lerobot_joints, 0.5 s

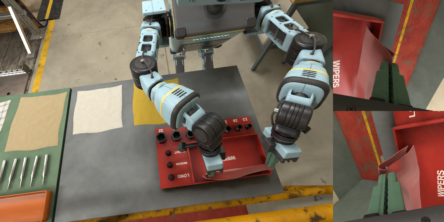R joints 138 16 -92 54 -96 73 -51, 764 -131 149, 49 7 -87, -87 1 -49, 2. L joints 139 8 -96 49 -95 72 -48, 763 78 151, 50 -6 -86, 87 0 50, 3. Torso joints 276. Base. Camera 796 -256 775, -42 0 -91, 13 99 -6
{"right_j1.pos": 137.5, "right_j2.pos": 15.6, "right_j3.pos": -91.9, "right_j4.pos": 53.7, "right_j5.pos": -96.2, "right_j6.pos": 72.6, "right_j7.pos": -50.8, "right_grip.pos": 2, "left_j1.pos": 139.1, "left_j2.pos": 7.8, "left_j3.pos": -95.6, "left_j4.pos": 48.9, "left_j5.pos": -94.7, "left_j6.pos": 71.6, "left_j7.pos": -48.2, "left_grip.pos": 2, "t1.pos": 276.3, "forward.pos": 0.0, "left.pos": 0.0, "turn_left.pos": 0.0}

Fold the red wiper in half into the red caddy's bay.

{"right_j1.pos": 137.3, "right_j2.pos": 15.9, "right_j3.pos": -92.0, "right_j4.pos": 54.2, "right_j5.pos": -96.4, "right_j6.pos": 72.4, "right_j7.pos": -50.5, "right_grip.pos": 4, "left_j1.pos": 139.0, "left_j2.pos": 8.0, "left_j3.pos": -95.7, "left_j4.pos": 49.4, "left_j5.pos": -94.9, "left_j6.pos": 71.5, "left_j7.pos": -47.8, "left_grip.pos": 4, "t1.pos": 276.3, "forward.pos": 0.1, "left.pos": -0.1, "turn_left.pos": 0.0}
